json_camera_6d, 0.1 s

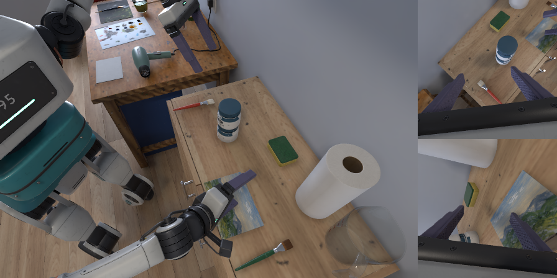R 92 143 637, 62 -20 76, -36 79 50, 108. L -12 -251 683, 46 63 62, -36 77 -52, 108. Camera 673, -2 -56 -83
{"right": {"position": [0.092, 0.143, 0.637], "rotation": [0.701, 0.579, -0.416, -0.357, 0.790, 0.498], "gripper": 0.108}, "left": {"position": [-0.012, -0.251, 0.683], "rotation": [0.810, -0.019, -0.586, -0.360, 0.773, -0.522], "gripper": 0.108}}

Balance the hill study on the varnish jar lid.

{"right": {"position": [0.056, 0.148, 0.636], "rotation": [0.703, 0.580, -0.412, -0.360, 0.790, 0.497], "gripper": 0.108}, "left": {"position": [-0.012, -0.251, 0.683], "rotation": [0.810, -0.019, -0.586, -0.359, 0.774, -0.521], "gripper": 0.108}}
